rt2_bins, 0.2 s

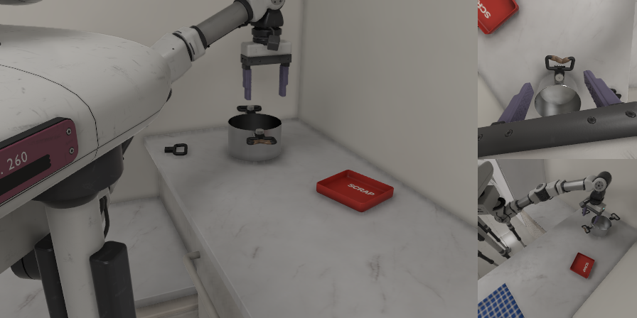R 860 -118 213, -1 -1 -100, -65 76 0, 80. Base. Camera -207 -430 518, 86 31 -40, 34 -94 0

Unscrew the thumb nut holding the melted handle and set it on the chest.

0 137 135 120 128 128 136 70 128 128 128
